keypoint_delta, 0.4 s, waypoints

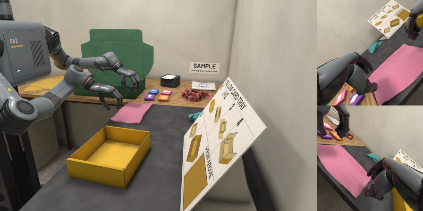R -212 367 957, 29 96 0, 96 -29 3, 37, tips 17 20 124, 26 74 124, 6 73 125, -15 73 121. L -148 347 1165, 26 96 -11, -87 28 40, 37, tips 17 -20 123, 26 -73 125, 6 -73 125, -15 -74 121. Base. Camera 444, 0 35 93, 100 -1 0

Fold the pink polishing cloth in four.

R527487486463500490463514541t500499500i500499501m500500500r500500500 L551480428470500525450515477t500500500i500500500r500500500 B500500500
